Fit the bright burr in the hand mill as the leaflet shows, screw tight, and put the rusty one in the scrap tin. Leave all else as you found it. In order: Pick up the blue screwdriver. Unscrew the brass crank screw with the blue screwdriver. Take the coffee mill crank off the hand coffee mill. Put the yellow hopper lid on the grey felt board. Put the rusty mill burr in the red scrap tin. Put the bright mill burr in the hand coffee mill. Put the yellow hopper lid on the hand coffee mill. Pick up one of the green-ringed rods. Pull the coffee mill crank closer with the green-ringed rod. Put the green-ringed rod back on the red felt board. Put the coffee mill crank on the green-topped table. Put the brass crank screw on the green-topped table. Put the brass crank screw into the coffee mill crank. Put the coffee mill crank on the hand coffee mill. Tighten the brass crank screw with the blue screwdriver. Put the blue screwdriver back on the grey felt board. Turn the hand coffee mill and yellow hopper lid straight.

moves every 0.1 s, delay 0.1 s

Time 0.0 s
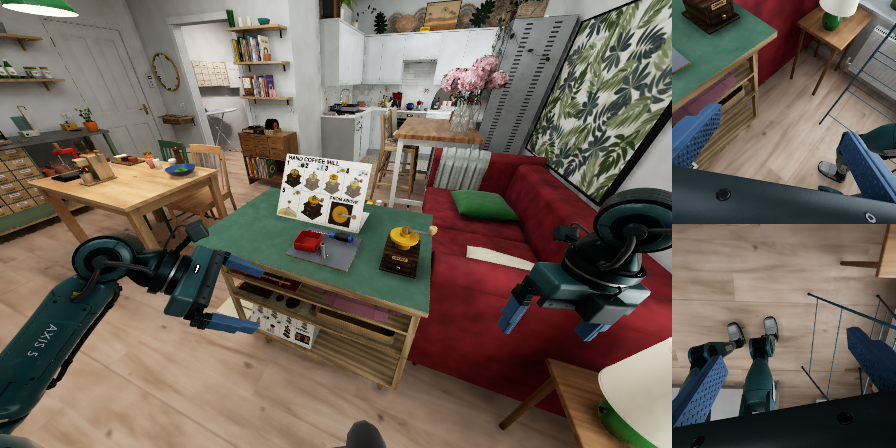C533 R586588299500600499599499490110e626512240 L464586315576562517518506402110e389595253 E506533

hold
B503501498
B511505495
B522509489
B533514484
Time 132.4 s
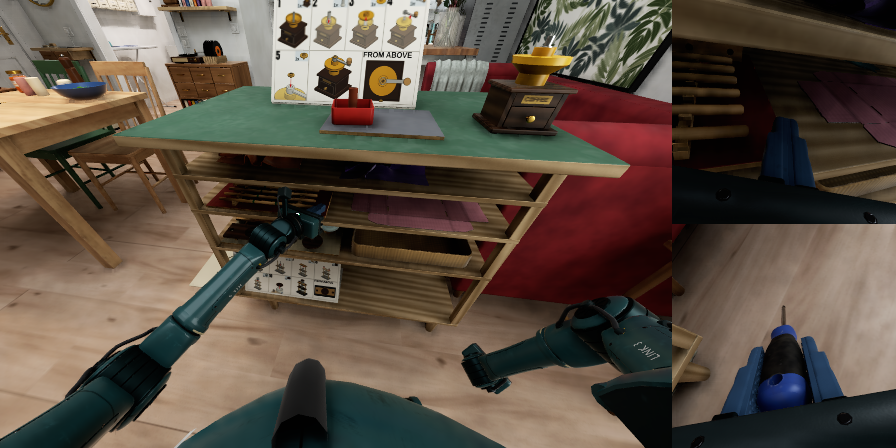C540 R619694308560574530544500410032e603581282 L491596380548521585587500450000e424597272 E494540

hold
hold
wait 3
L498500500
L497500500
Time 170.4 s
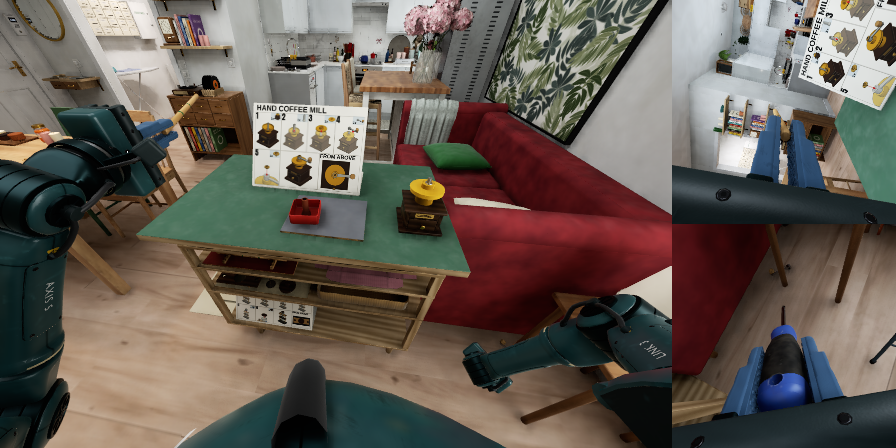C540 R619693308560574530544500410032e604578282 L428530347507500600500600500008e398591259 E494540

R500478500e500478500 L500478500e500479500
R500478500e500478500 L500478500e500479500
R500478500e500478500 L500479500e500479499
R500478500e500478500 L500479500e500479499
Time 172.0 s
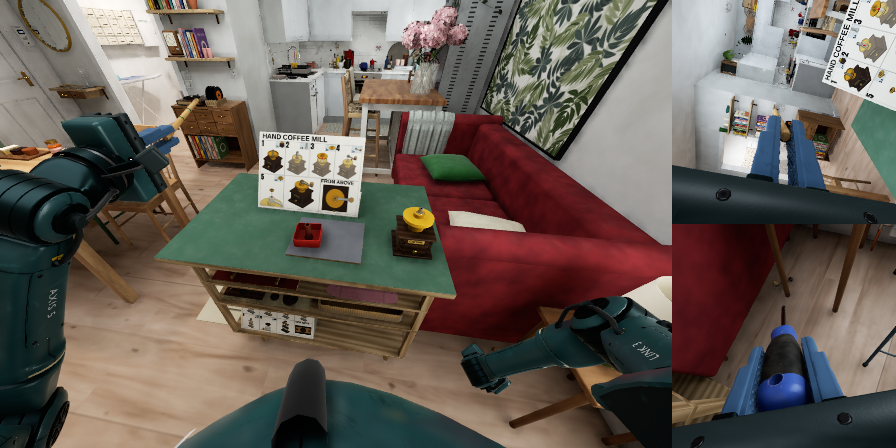C540 R617695308560575529544501410032e603581282 L427534346505501600500600499008e398594256 E494540

R482500502500499504500 L484523485494496499500
R477501503501499504500 L479532480492494499500
R474502504501499505500 L476539476490493499500
R472502504500499505500 L473542474489492499500
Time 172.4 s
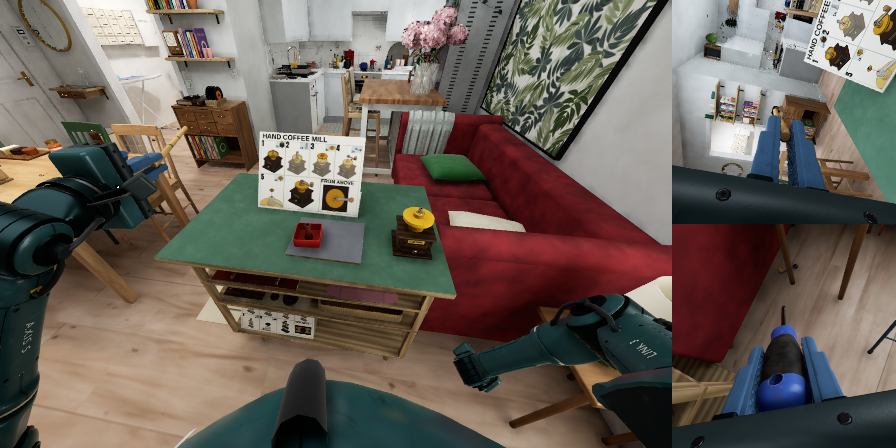C540 R609695310554578531545504411032e602581283 L419547337498512599502599488008e395598242 E494540

R472501504500499505500 L472543473489492499500
R472501503500499505500 L472544473489492499500e503509454
R473501503500499505500 L473544472489492499500e507508455
R472502504500499506500 L473543472489492499500e509505456
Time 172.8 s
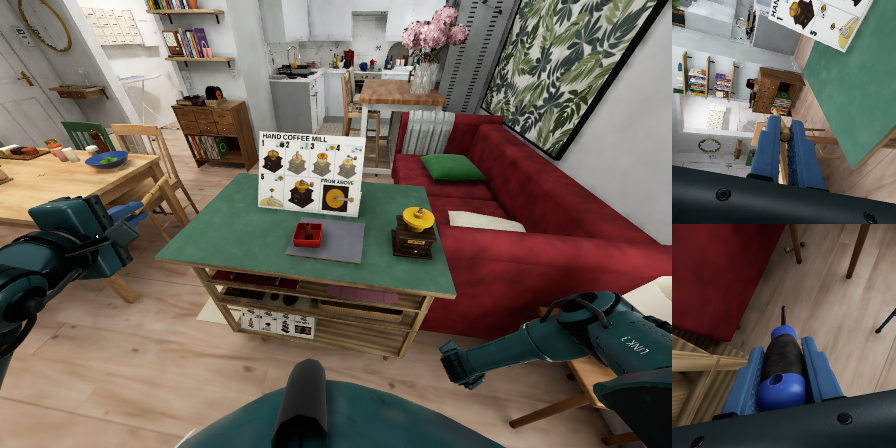C540 R597696311548582531546507411032e600582285 L407565326487528595506596473008e395601222 E494540

R472502504501499506500 L472543472489492499500
R473501504501499505500 L472544472488492498500
R473501504500499505500 L472544472488491499500
R472501504500499505500 L473544472489491499500
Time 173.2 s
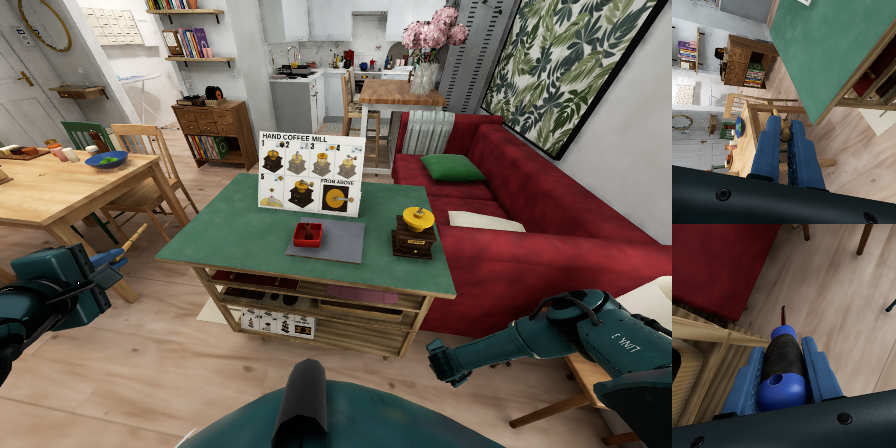C540 R585697313541585533546512412032e597583286 L396583314477544587511590458008e400601204 E494540

R473501504500499505500 L473543471489492499500
R475501503500499505500 L473543471489492499500
R479501503501499504500e492501505 L473543471489492499500
R485501502501500503500 L473544471489492499500
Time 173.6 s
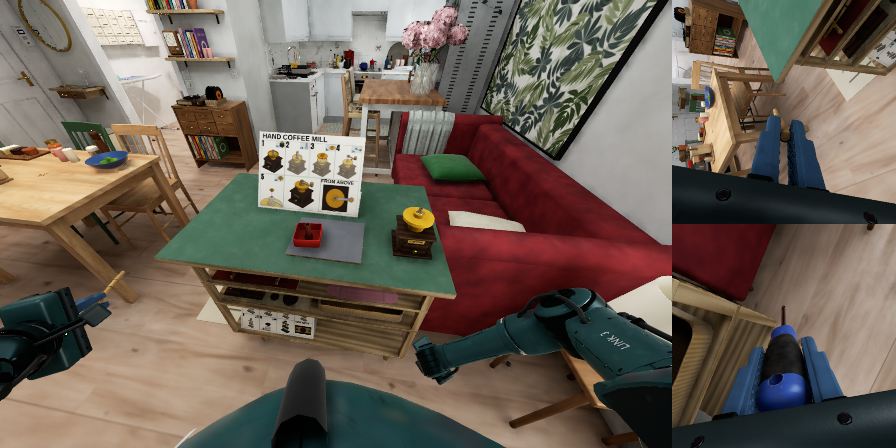C540 R575697314534588534547515413032e593584288 L384602301469557576518582446008e406599190 E494540

R490500501500500502500 L473543471489492499500
L473543470489492498500
R499500500 L474542470489492499500
L479544471489494499500
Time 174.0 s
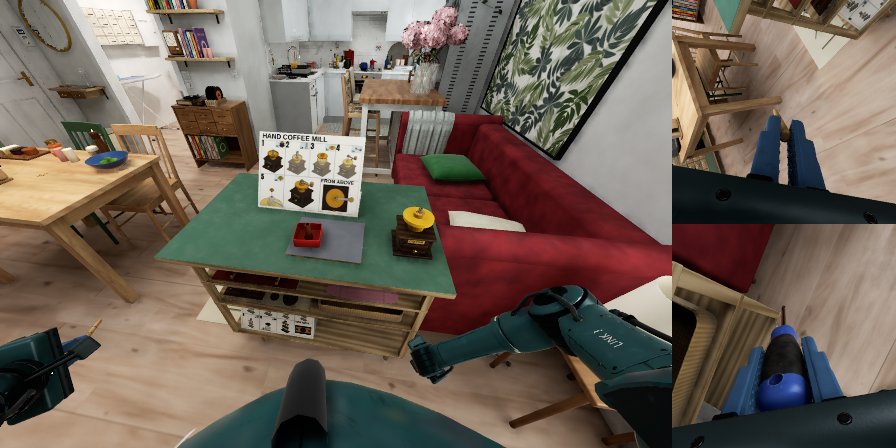C540 R572697314533588533546516413032e592584289 L373620289462569562527572436008e409597183 E494540

L485545472489496498500
L494546473489498497500
L502547475489500496500e508499493
L510548476490502495500
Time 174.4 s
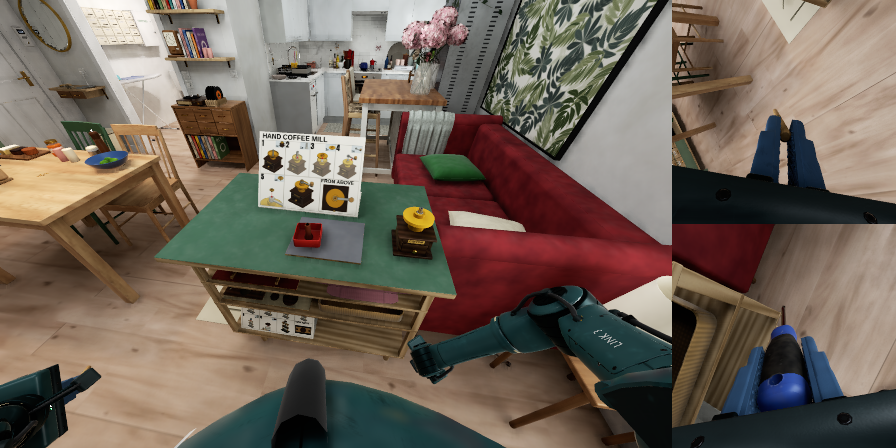C540 R572697314533588533546516413032e592584289 L369640277463579549531560426008e412595179 E494540

L516549477490504494500
L518549477490505494500
L519549477490505494500
L520549478490505494500
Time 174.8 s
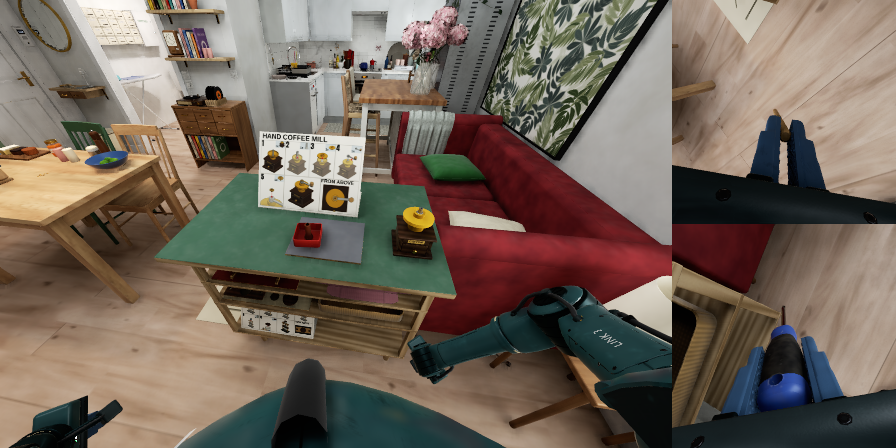C540 R572697314533588533546516413032e592584289 L377661267473588539531546417008e414594177 E494540

L520550477490505495500
L519549478490505495500e503506506
L519549477490505494500e502507508
L520549477490505494500e500508510
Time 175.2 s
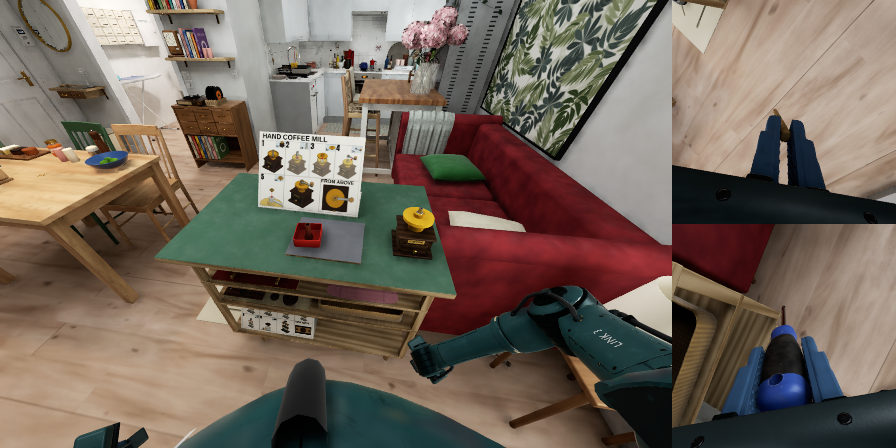C540 R572697314533588533546516413032e592584289 L385682258483595527528531409008e415597179 E494540

L520549477490505494500e500509512
L520548477490505494500e501511515
L519548477490505494500e502512518
L520549477490505494500e502514521
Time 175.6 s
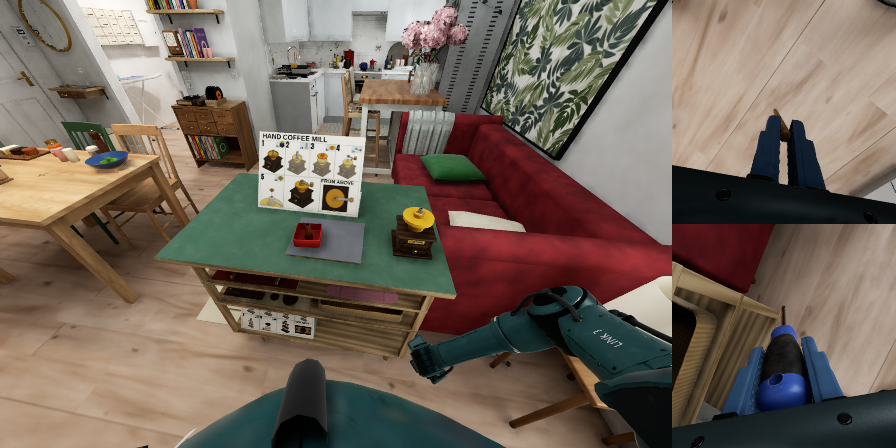C540 R572697314533588533546516413032e592584289 L393703248493599513522515404008e415601185 E494540

L520548477490505494500e503515524
L519547477490505494500e505516528
L518545478490505494500e507516532
L516539481492504495500
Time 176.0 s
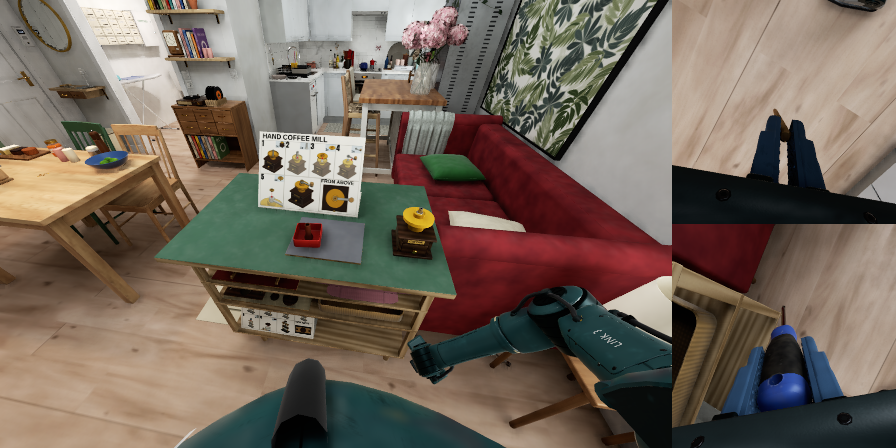C540 R572697314533588533546516413032e592584289 L401723238502600499516499401008e417608197 E494540

L513531484493503497500
L508521488495502498500
L505513493497502498500
L503506497
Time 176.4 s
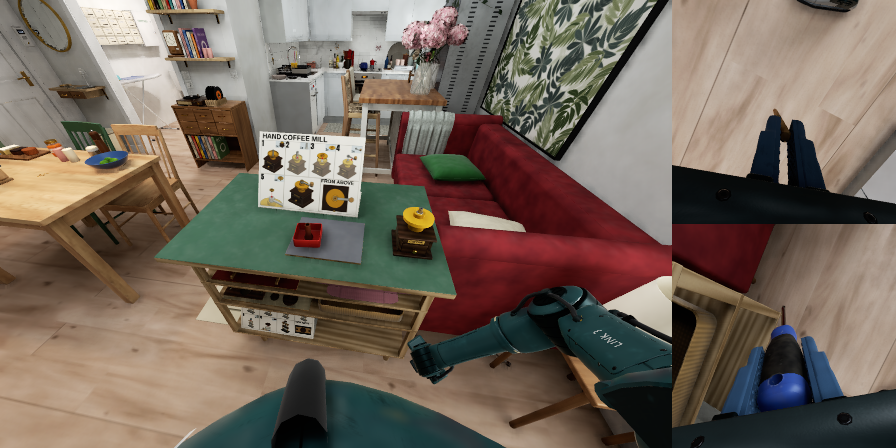C540 R572697314533588533546516413032e592584289 L405733233506599491512491401008e419612207 E494540

hold
L500500499
hold
hold
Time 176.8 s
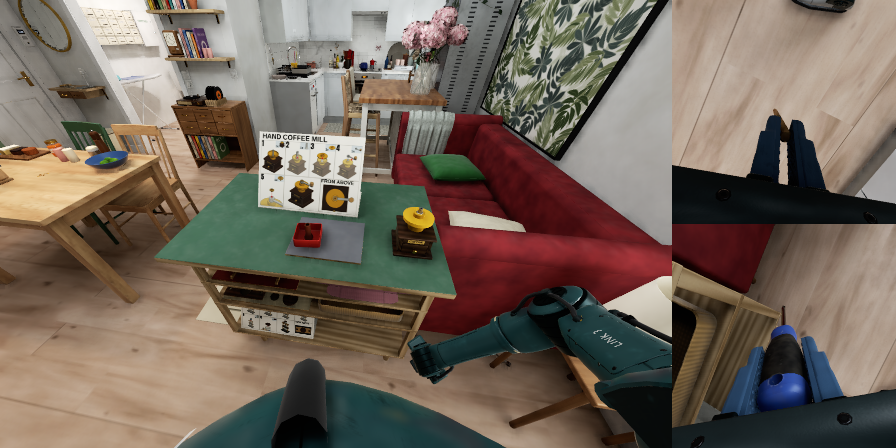C540 R572697314533588533546516413032e592584289 L406733233506599491511491401008e419612208 E494540

hold
B500500498
B499501492
B499502484
B498503474
B497504465
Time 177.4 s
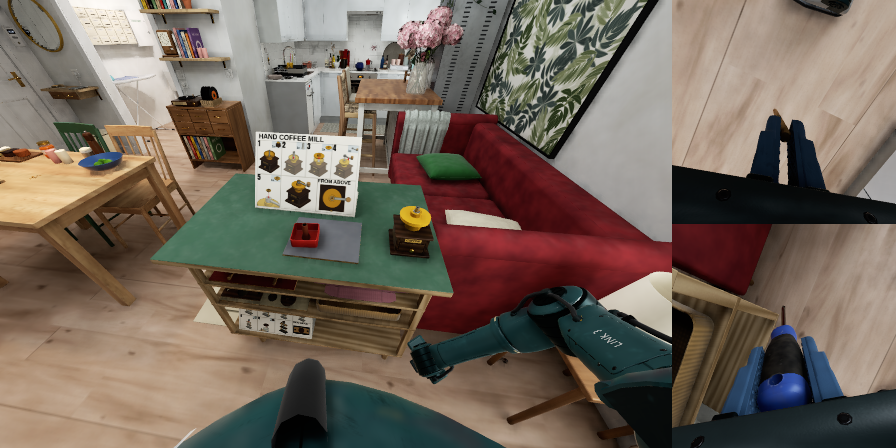C540 R572697315533588533546516413032e593584287 L406733233506599491511491401008e419612208 E494540

B497505457
B497506450
B496507443
B495507436
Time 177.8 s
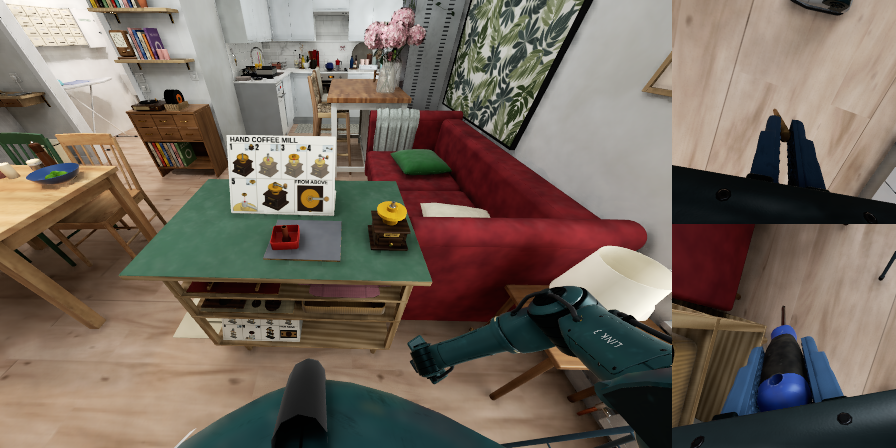C540 R572697314533588533546516413032e593584286 L406733233506599491511491401008e419612209 E494540

L500500500 B495508431
B495509426
B494509422
B494509419
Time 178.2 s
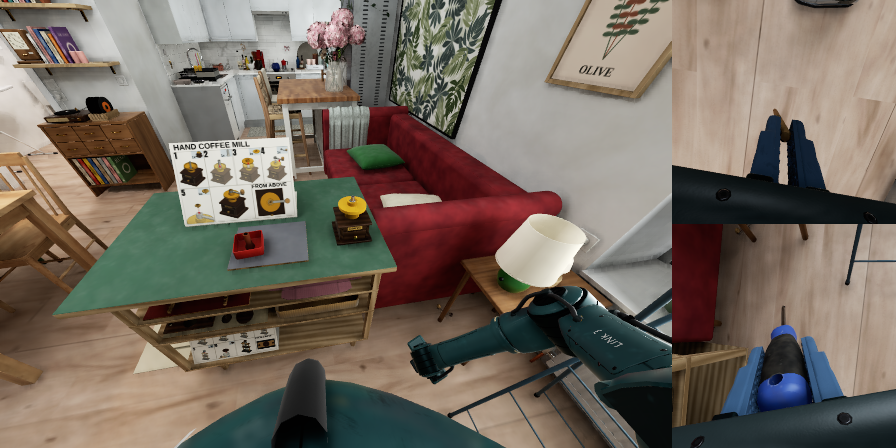C540 R572697314533588533546516413032e594584285 L406733233506599491511491401008e419612210 E494540

B494510417
B494510415
B494510415
B495510416
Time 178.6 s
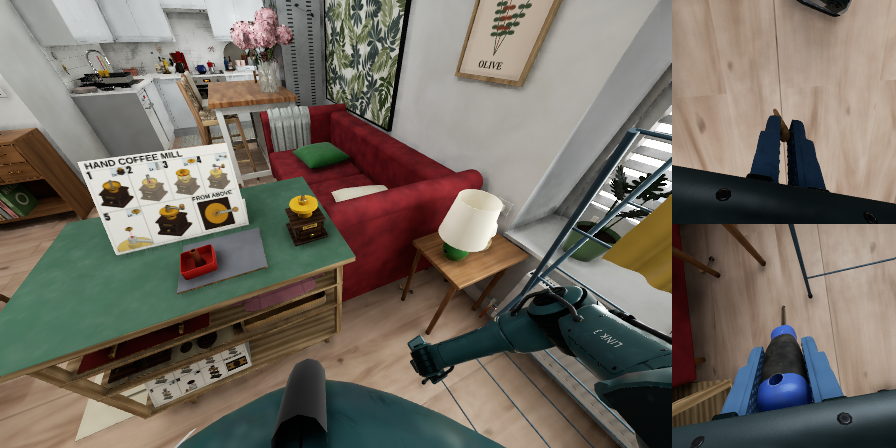C540 R572697314533588533546516413032e594584285 L406734233506599491511491401008e419612210 E494540

B495510419
B494509421
B494509425
B495508429
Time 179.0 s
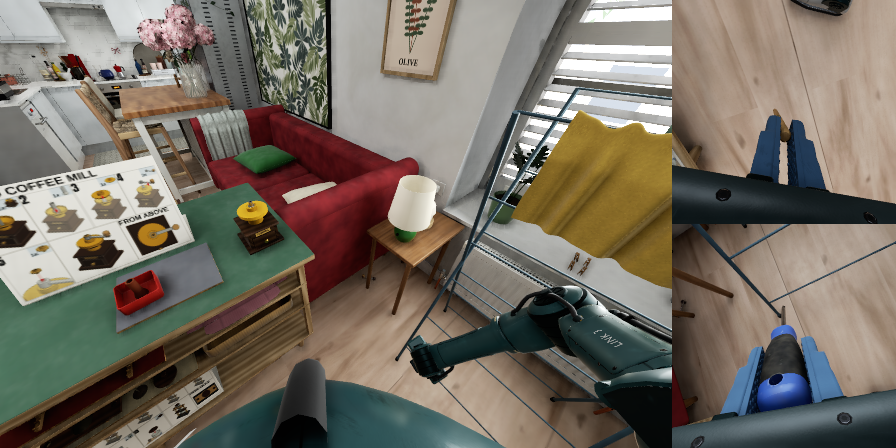C540 R572697314533588533546516413032e594584286 L406734233506599491511491401008e419612209 E494540

B496508435
B496507441
B496506448
B496505455
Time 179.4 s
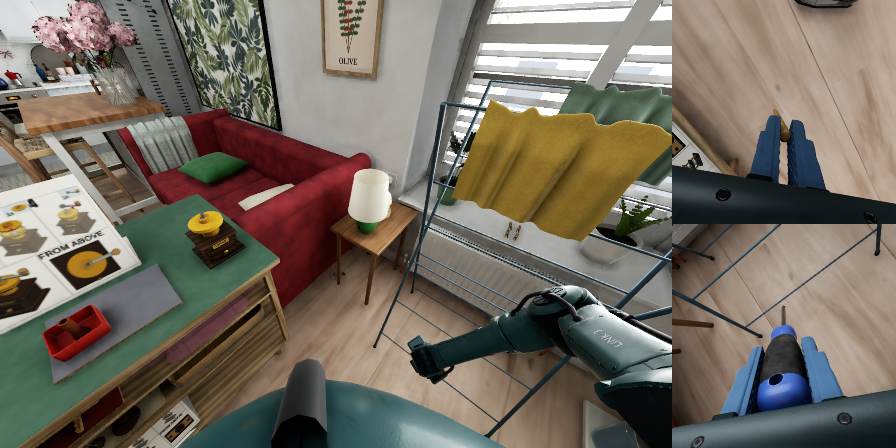C540 R572697314533588534546516413032e593584287 L406734233506599491511491401008e419612209 E494540

B497504463
B498503472
B499502481
B499501490
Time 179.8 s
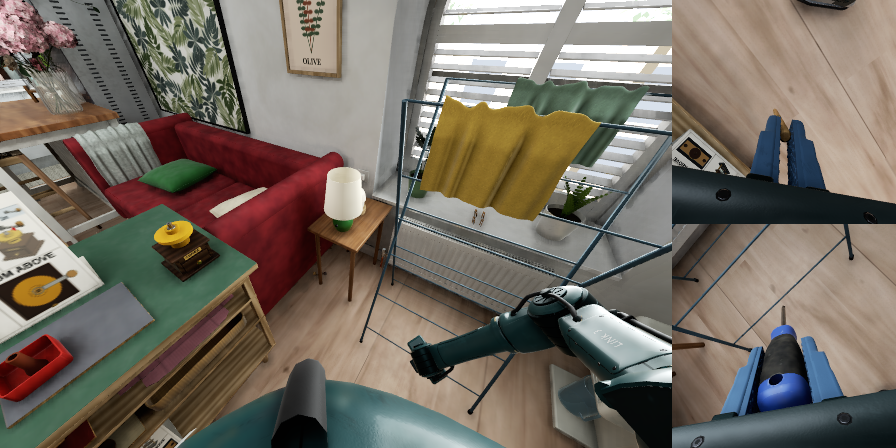C540 R572697314533588534546516413032e592584288 L406734233506599491511491401008e419612208 E494540

B501501494
B503500488
B507500476
B511500463
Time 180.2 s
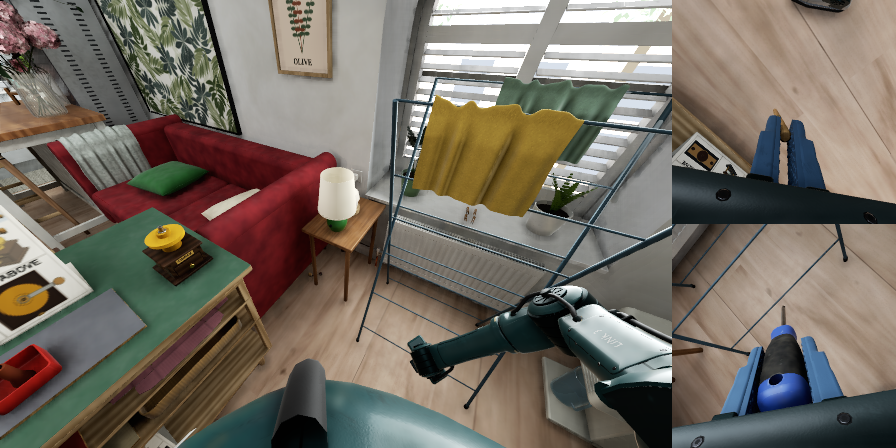C540 R572697314533588533546516413032e593584288 L406734233506599491511491401008e419612209 E494540

B514500451
B516499441
B519499433
B521499427
